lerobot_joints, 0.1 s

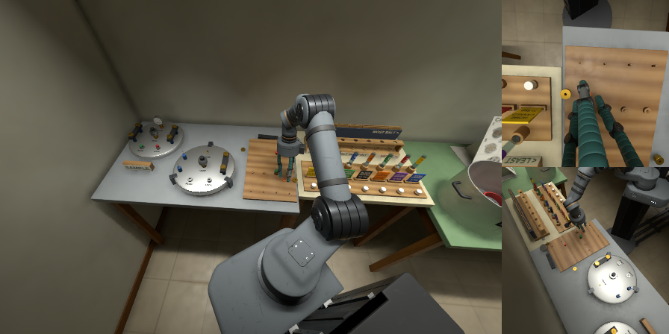R joints 79 -59 59 81 -19 64 129, 427 -288 59, -25 8 -97, -21 97 13, 42. Torso joints 824. Base. Head -28 51. Camera 6 133 832, 55 -29 -78, -47 -88 0
{"j1.pos": 79.4, "j2.pos": -58.6, "j3.pos": 58.8, "j4.pos": 81.2, "j5.pos": -18.5, "j6.pos": 64.4, "j7.pos": 129.3, "grip.pos": 33, "t1.pos": 823.6, "forward.pos": 0.0, "left.pos": 0.0, "turn_left.pos": 0.0, "pan.pos": -28.1, "tilt.pos": 51.1}

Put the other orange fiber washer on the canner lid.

{"j1.pos": 79.8, "j2.pos": -58.9, "j3.pos": 58.9, "j4.pos": 81.6, "j5.pos": -18.1, "j6.pos": 63.7, "j7.pos": 129.7, "grip.pos": 33, "t1.pos": 823.6, "forward.pos": 0.0, "left.pos": 0.0, "turn_left.pos": 0.0, "pan.pos": -28.0, "tilt.pos": 51.1}
